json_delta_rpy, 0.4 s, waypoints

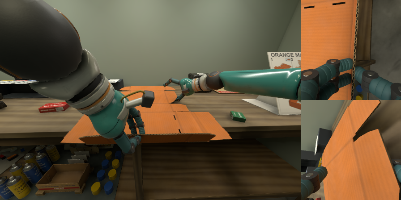R 744 -132 883, 66 64 -38, -3 -49 -87, 66, tips 0 -42 145, 12 41 146, -12 41 146. L 410 21 871, 41 -34 -85, -90 -1 -43, 0, tips 0 10 142, 12 -4 145, -12 -5 145. Base. Head -2 23. Camera 200 -4 1056, 92 -4 -38, -4 -100 0

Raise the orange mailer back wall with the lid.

{"right": {"position": {"x": 8.0, "y": 0.5, "z": -1.3}, "rotation": {"roll": 0.0, "pitch": 0.1, "yaw": 0.0}, "thumb": {"thumb_x": 0.0, "thumb_y": -0.2, "thumb_z": 0.0}, "index": {"index_x": 0.0, "index_y": -0.5, "index_z": 0.1}, "middle": {"middle_x": 0.0, "middle_y": -0.2, "middle_z": 0.1}}, "left": {"position": {"x": 8.0, "y": -0.3, "z": -1.0}, "rotation": {"roll": 0.1, "pitch": 0.1, "yaw": -0.1}, "thumb": {"thumb_x": 0.0, "thumb_y": -17.4, "thumb_z": -9.6}, "index": {"index_x": 0.0, "index_y": 14.9, "index_z": -7.6}, "middle": {"middle_x": 0.0, "middle_y": 13.6, "middle_z": -7.1}}, "base": {"forward": -0.1, "left": 0.1, "turn_left": 0.0}}
